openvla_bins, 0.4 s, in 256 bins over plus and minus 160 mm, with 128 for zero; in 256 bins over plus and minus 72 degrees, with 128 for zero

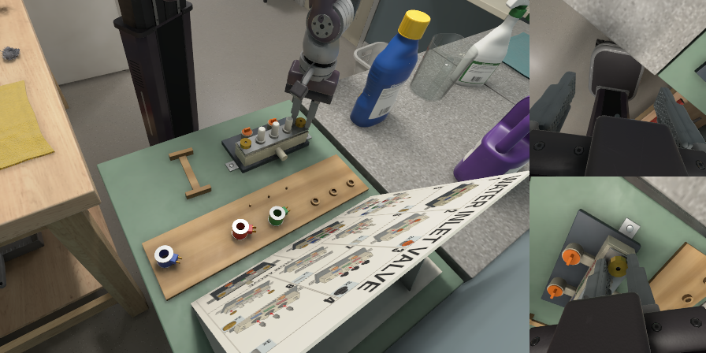R 83 -130 695, -12 60 79, 96 29 -7, 23. L 187 -371 749, -11 60 79, -49 66 -57, 94. Base. Camera 536, 11 -60 -79

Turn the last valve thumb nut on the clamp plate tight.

128 128 128 119 178 195 0 128 128 128 128 128 128 255 128 128 128
